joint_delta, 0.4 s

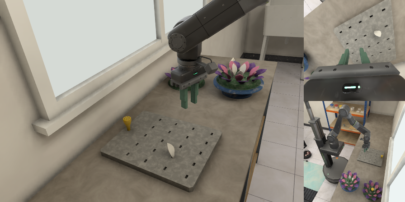R joints -4 35 89 -1 55 26, 542 -36 163, 1 -1 -100, 38 93 -1, 33. Torso joints 469. Base. Camera 302 566 547, 46 -73 -50, -87 -49 -8

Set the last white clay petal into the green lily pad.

R391554467509487422500 B500500500
